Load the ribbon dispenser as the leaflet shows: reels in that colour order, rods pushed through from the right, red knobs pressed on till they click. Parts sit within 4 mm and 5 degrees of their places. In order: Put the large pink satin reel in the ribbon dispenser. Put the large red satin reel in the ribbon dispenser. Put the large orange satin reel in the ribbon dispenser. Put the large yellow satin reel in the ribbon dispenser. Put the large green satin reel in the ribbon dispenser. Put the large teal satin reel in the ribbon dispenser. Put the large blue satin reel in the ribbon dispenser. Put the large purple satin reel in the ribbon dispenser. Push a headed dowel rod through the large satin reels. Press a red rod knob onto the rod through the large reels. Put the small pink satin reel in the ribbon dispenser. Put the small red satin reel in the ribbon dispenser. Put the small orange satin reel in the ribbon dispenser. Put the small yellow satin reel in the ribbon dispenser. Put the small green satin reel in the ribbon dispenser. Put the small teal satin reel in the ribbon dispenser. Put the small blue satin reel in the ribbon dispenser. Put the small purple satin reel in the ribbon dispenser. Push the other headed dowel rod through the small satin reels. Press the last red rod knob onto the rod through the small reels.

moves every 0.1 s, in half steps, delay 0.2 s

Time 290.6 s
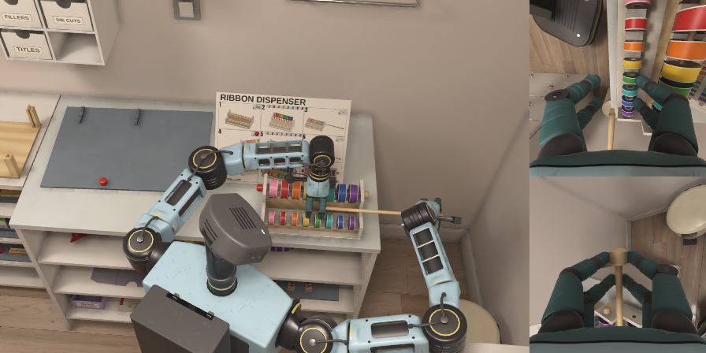C551 R628844496543571556494564423018t518484631i519518633m481509631r481492631e603803388 L544852508500600493506507600044t519531631i519470631m481470631r481530631e468809505

R621528458492520481500e504516507
R604546469493516485500
R586560482496512488500
R561558492497510490500
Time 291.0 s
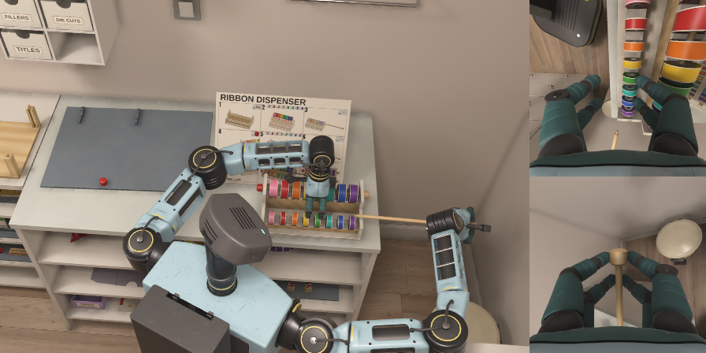C551 R647845489554569548492561421018t518484631i519518633m481509631r481492631e604806387 L544852508500600493506507600044t519531631i519470631m481470631r481530631e468809505

R534548498
R511530501
Re502512509
R494506502
